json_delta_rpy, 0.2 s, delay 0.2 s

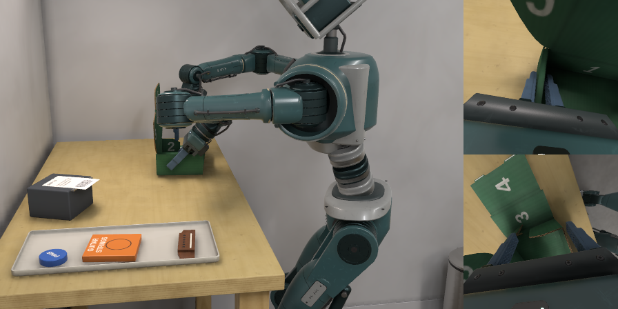R 486 -152 65, 1 -3 -100, -99 -15 -1, 93. L 467 64 38, 65 23 -72, 33 -94 -1, 17. Base. Camera -158 1500 512, 28 -92 -27, -96 -29 0

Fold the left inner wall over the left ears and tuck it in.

{"right": {"position": {"x": 2.3, "y": 0.8, "z": -0.2}, "rotation": {"roll": 0.0, "pitch": -0.1, "yaw": 0.0}, "grip": 0.78}, "left": {"position": {"x": 0.3, "y": 0.2, "z": -0.2}, "grip": 0.15}}
